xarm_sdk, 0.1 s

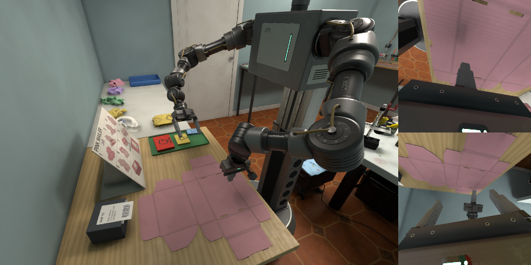R 510 -42 196, -11 72 -68, -91 -34 -22, 110. L 406 197 80, 0 -24 -97, 100 0 0, 0. Base. Camera 729 684 667, -29 -80 -53, -94 35 0
right.set_servo_cartesian([510.0, -42.1, 195.5, -162.2, 44.4, -56.9])
right.set_gripper_position(850)
left.set_servo_cartesian([405.7, 196.9, 79.9, 179.9, 13.8, 90.0])
left.set_gripper_position(0)
base.move(0.0, 0.0, 0.0)

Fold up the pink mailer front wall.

right.set_servo_cartesian([515.8, -43.7, 185.0, -178.3, 51.8, -80.5])
left.set_servo_cartesian([405.0, 195.7, 77.9, 179.9, 13.0, 90.0])
base.move(-0.1, 0.0, 0.0)
